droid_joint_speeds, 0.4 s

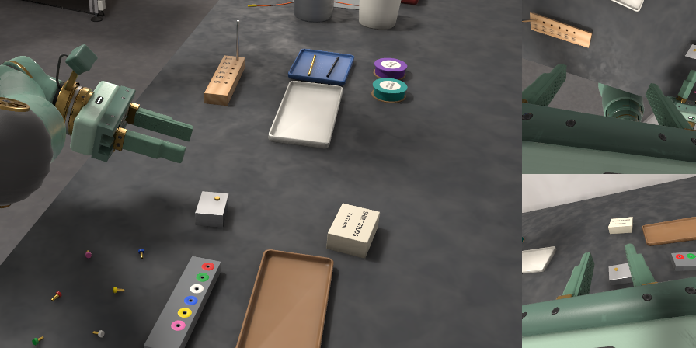R joints 96 10 -111 122 59 -143 -13, 521 -7 103, 97 -1 -25, 0 -100 1, 44. L joints 126 45 -91 95 153 -129 98, 526 241 242, 0 0 -100, 0 -100 0, 110. Torso joints 211. Camera 679 -782 563, -6 84 -54, 100 9 3

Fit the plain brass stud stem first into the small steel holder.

done
